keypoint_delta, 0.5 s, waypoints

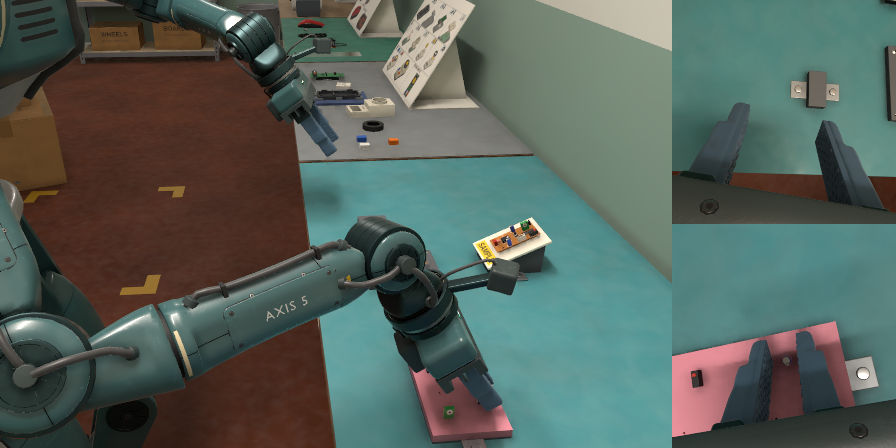R 162 461 504, 56 83 6, 10 0 -100, 19. L -9 360 987, 59 81 -3, -4 -1 -100, 50. Base. Camera 494, 0 46 89, 100 -1 0

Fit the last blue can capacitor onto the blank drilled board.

R500500500502500481498500519 L500500500 B500500500
